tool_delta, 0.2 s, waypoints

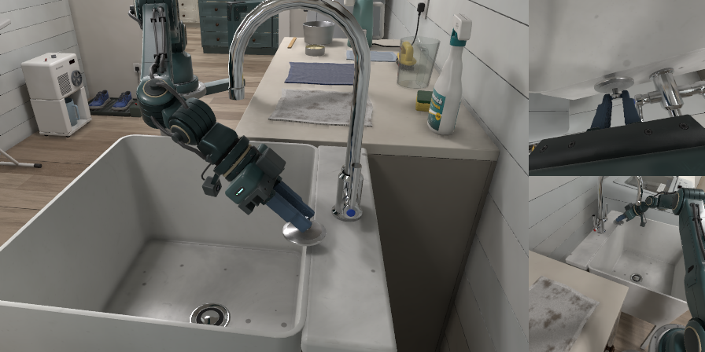R 57 366 516, 74 64 -19, 24 0 97, 19. Camera 1278, 0 49 87, 100 1 0

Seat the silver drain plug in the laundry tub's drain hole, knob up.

R533505466504500503481
